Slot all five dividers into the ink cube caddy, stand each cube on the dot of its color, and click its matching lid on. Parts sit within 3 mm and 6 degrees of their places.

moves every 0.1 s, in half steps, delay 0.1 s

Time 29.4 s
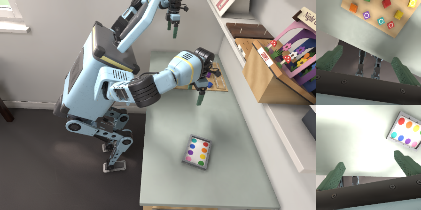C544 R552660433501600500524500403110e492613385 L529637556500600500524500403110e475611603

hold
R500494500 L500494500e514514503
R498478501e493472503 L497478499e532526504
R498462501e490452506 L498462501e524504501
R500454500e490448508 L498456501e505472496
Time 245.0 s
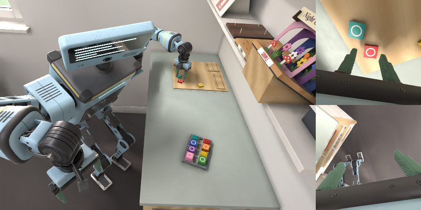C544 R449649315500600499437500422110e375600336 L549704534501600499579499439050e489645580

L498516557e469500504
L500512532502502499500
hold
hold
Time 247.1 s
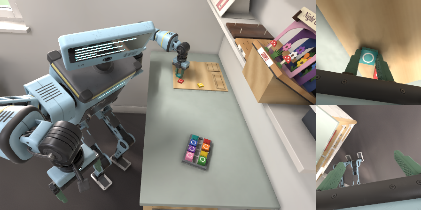C544 R449649315500600499437500422110e375599336 L548710545500600500578500438033e481645581

L505468422500496500500
L510476403500494500500
L514484397500492500500
L517488394498494501500e591514474
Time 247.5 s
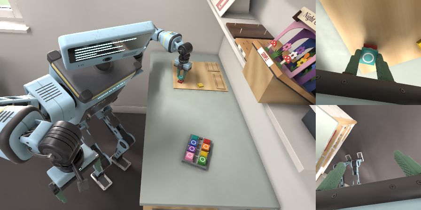C544 R449649315500600499437499422110e375599336 L550704528501600500581499441033e490645579

L521490392498494501500
L518490395500494500500
L512492393500494500500
L505492392499494498500
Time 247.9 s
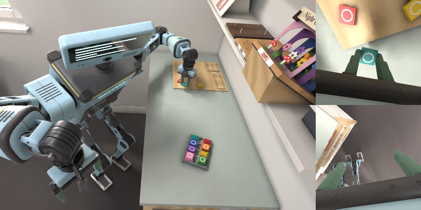C544 R449649315500600499437499422110e375599336 L554701505500600500583500445033e511647572

L499494392499494498500
L495494394498494501500
L493494393498494501500
L497496393500494500500
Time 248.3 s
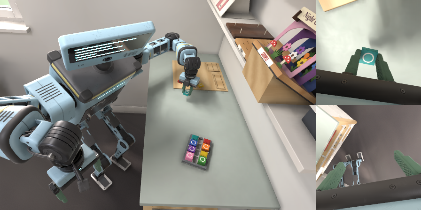C544 R449649315500600499437499422110e375599336 L554700481500600500586499449033e530650557

L502496393500494500500
L504496393500494500500e560504400
L506498394497494499500
L505498392497494499500
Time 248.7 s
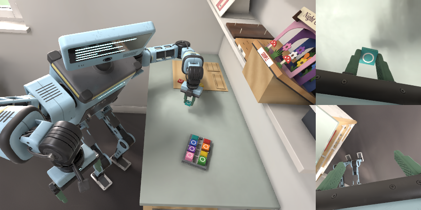C544 R449649315500600499437499422110e375600336 L554699458500600500588500453033e546653536

L506498394499492498500
L506498394499494498500
L506500394500494500500
L505502392498494501500
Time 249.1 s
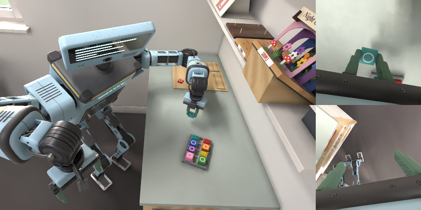C544 R449649315500600499437499422110e375600336 L556699434501600500591499457033e554654513

L507504396497494499500
L505506401499494498500e496494406
L505508412499494498500
L505510433
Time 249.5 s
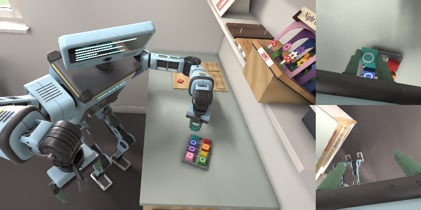C544 R449649315500600499437499422110e375599336 L557700412501600500593499462033e555654490

L503514460
L501510482498498501500
hold
hold
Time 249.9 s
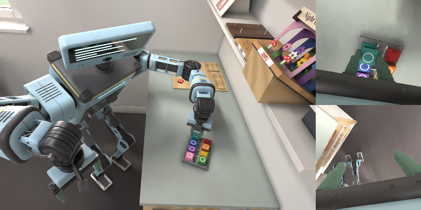C544 R449649315500600499437499422110e375599336 L558702404501600499593499464033e553654480

hold
L501510502
L502520504
L502524504
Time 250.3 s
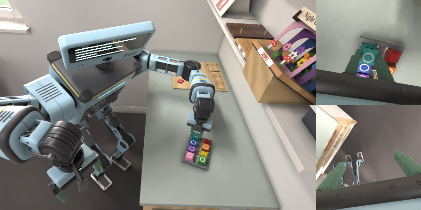C544 R449649315500600499437500422110e375599336 L558704404501600499593499464033e553655481

L500522500
L499522498
L500524500
L500524500
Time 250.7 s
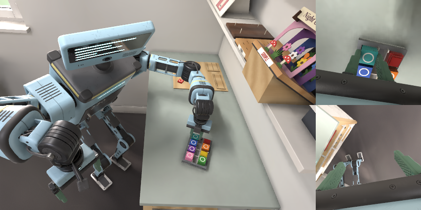C544 R449649316500600499437500422110e375599336 L558706404501600499593498464033e553657481

hold
L500512500
L500502500
L500500500
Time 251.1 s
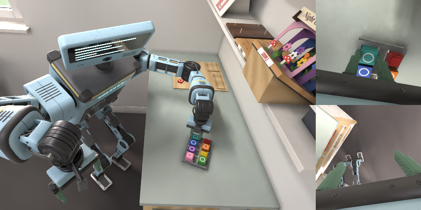C544 R449649316500600499437500422110e375599336 L558706404501600499593499464033e553657481

hold
hold
L500500500500500500517
hold
hold
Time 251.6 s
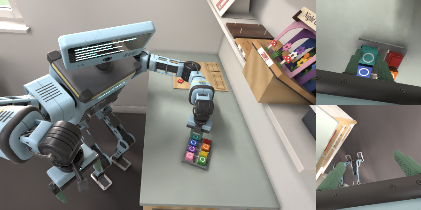C544 R449649315500600499437500422110e375599336 L558706404501600499593499464033e553657481

hold
L500494500
L500480500
L498470520500502500500
